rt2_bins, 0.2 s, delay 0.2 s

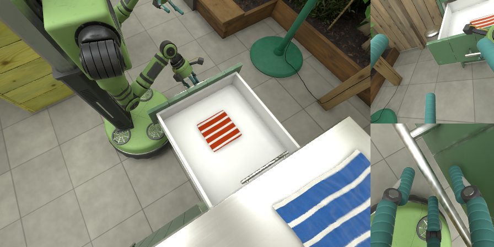R 379 -153 31, 40 -42 -81, 16 -84 52, 46. L 394 107 270, 42 -90 -7, -90 -43 6, 102. Camera 176 -603 783, 11 34 -93, 94 -34 -1

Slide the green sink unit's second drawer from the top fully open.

0 130 133 136 131 120 133 140 128 128 128 128 128 128 0
